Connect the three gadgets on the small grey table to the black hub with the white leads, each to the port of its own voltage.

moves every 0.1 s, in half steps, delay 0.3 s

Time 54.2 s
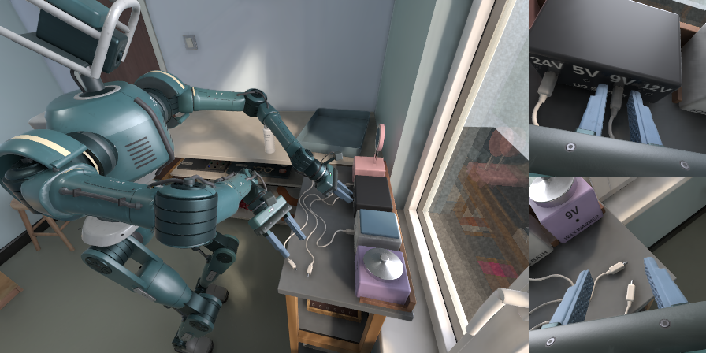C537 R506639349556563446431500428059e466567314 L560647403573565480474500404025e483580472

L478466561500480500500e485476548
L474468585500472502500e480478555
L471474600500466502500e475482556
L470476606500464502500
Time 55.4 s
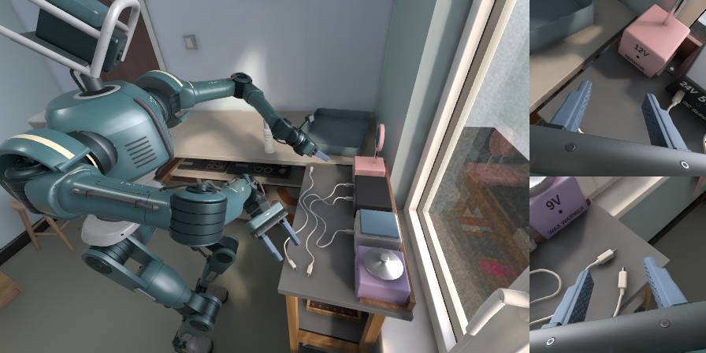C537 R503643350553562442427500432059e466570316 L545630450572566520528499404060e468571501

hold
hold
hold
R498500498500502500500 L503500496 B500500501
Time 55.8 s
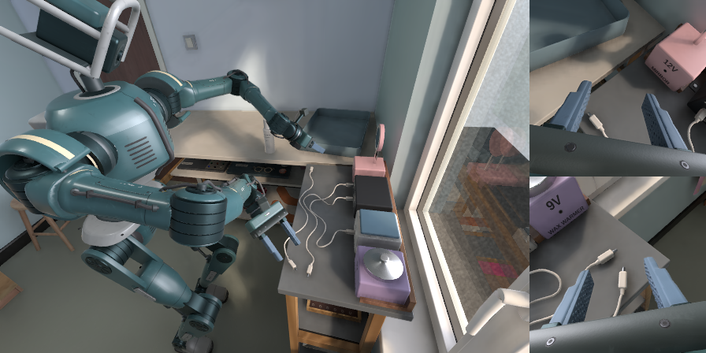C537 R503643350553562442426500432059e466570316 L542628459569566529539500408060e465569504

R498500491 L506500489500502500500 B500500504
R495500485500504500500 L510500479500504500500 B500500509
R492500478500506500500 L512500470500506500500 B500500514
R489500473500508500500 L514500462500508500500 B500500517
R486500468500508500500 L517502459500508500500 B500500519
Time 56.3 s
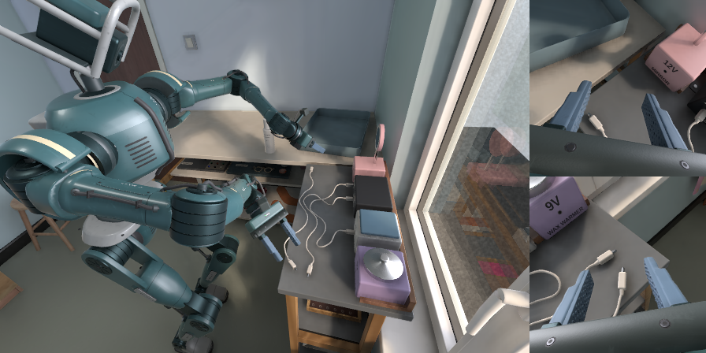C537 R503643349553562442426500432059e466570316 L543628459569566529539500408060e465569504

R485502468500508500500 L518502457500508500500 B500500520
R487500470500508500500e496492483 L517500457498508500500 B500500520
R489500472500506500500 L514498460498508500500 B500500518
R490500475500506500500 L513498468500506500500 B500500515
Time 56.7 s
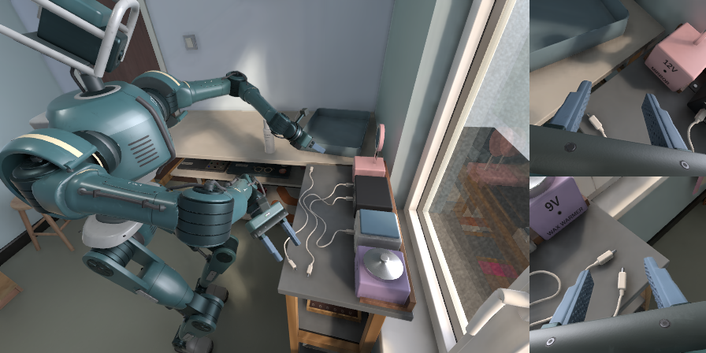C537 R503643349553562442426500433059e469570316 L543629459569566529538500408060e464570503

R491500481 L511500476500504500500 B500500512
R495500488500504500500 L507500483 B500500508
L502500492500502500500
hold
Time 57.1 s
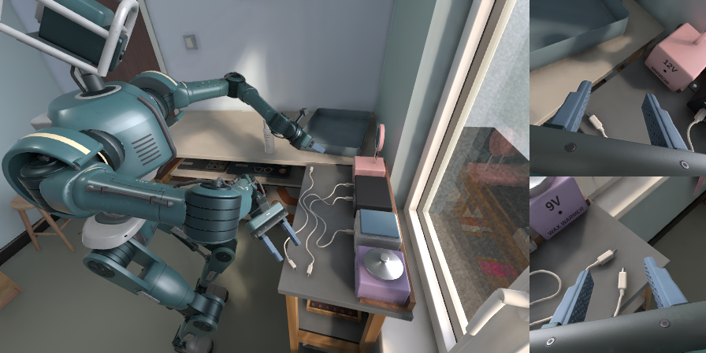C537 R503643349553562442426500432059e472569316 L543628459569566529539500408060e462571503

hold
hold
R503510499500500500464 L500500500
R505520497
R506534494501500503500
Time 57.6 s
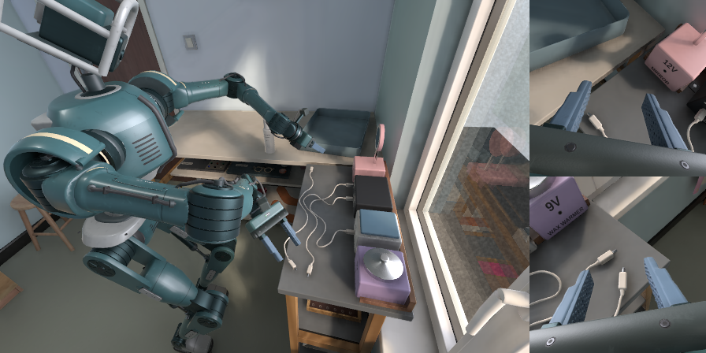C537 R504643349553562442426501433059e473569316 L543628459569567528538500408060e462571502

R508542494
R506540495
R503532499500500500500
R501522498
